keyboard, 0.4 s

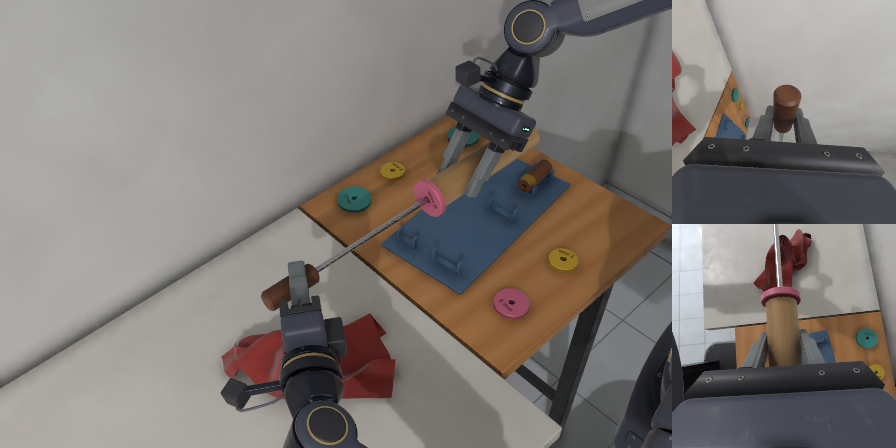R 131 651 725, -44 83 -35, -62 0 79, 44. L -93 653 552, -13 0 99, -1 -100 0, 27. Base. Camera 869, -5 71 70, 100 7 0

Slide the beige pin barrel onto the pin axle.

R> a65 f1 s51 x10 L> x27
